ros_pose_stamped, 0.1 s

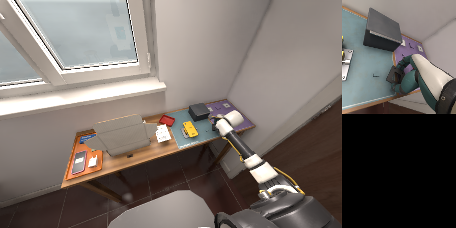R 460 -491 34, 0 0 -100, 87 -49 0, 50, tips 15 14 124, 23 79 126, 6 79 125, -10 42 57, -22 41 51. Base. Camera 102 -32 647, 66 -23 -71, -32 -95 2
pose: {position: {x: 0.4596, y: -0.4912, z: 0.0338}, orientation: {x: -0.864, y: -0.503, z: -0.001, w: 0.001}}
gripper: {position: 0.0500}
thumb: {thumb_x: 0.0151, thumb_y: 0.0144, thumb_z: 0.1243}
index: {index_x: 0.0233, index_y: 0.0793, index_z: 0.1256}
middle: {middle_x: 0.0063, middle_y: 0.0794, middle_z: 0.1249}
ring: {ring_x: -0.0096, ring_y: 0.0415, ring_z: 0.0570}
little: {little_x: -0.0217, little_y: 0.0410, little_z: 0.0514}
base: {forward: 0.0000, left: 0.0000, turn_left: 0.000}

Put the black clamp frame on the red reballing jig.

pose: {position: {x: 0.4604, y: -0.4912, z: 0.0510}, orientation: {x: -0.863, y: -0.504, z: 0.000, w: 0.001}}
gripper: {position: 0.0354}
thumb: {thumb_x: 0.0159, thumb_y: 0.0225, thumb_z: 0.1235}
index: {index_x: 0.0228, index_y: 0.0750, index_z: 0.1253}
middle: {middle_x: 0.0063, middle_y: 0.0761, middle_z: 0.1247}
ring: {ring_x: -0.0106, ring_y: 0.0424, ring_z: 0.0561}
little: {little_x: -0.0217, little_y: 0.0418, little_z: 0.0505}
base: {forward: 0.0001, left: -0.0002, turn_left: 0.000}
